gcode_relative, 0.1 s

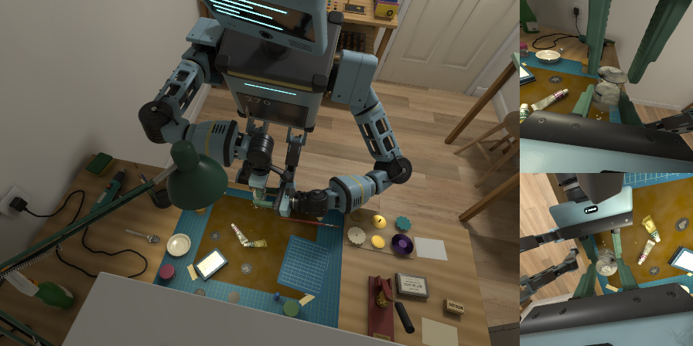R 402 45 914, 0 4 -100, 100 1 0, 37. L 400 37 855, 0 -96 -27, -100 0 0, 42. Base. Camera 901 153 1760, -55 -13 -83, -27 96 3

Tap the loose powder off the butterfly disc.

T1 G91 G1 X-0.7 Y-0.5 Z-1.2 A4.3 B0.3 C0.0 S35.1
T2 G91 G1 X0.7 Y-0.4 Z0.0 A0.0 B0.0 C0.0 S32.6
